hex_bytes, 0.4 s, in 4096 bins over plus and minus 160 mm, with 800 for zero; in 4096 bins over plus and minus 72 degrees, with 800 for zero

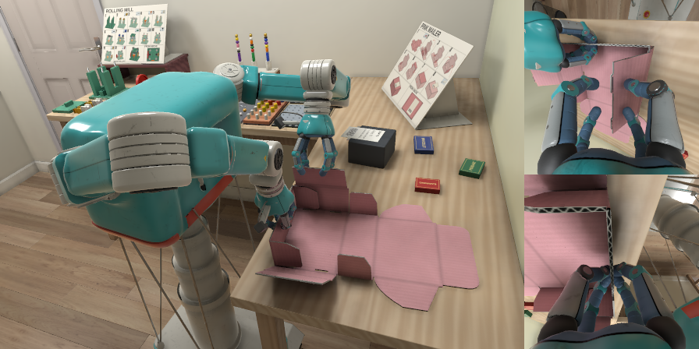R -19 556 683, 11 96 25, -44 -18 88, 1, tips 0 -7 122, 7 0 121, 0 8 122, -7 0 122. L 69 464 754, -13 90 -41, -49 30 82, 50, tips 0 32 123, 32 0 124, 0 -32 123, -33 0 123. Base. Camera 609, -6 52 85, 99 11 0

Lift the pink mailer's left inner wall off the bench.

800800800800800800FEE8008008008008008008008008008008008006A8948758800800800ACB8007CE8017AF8007F4800848804808800800800800800
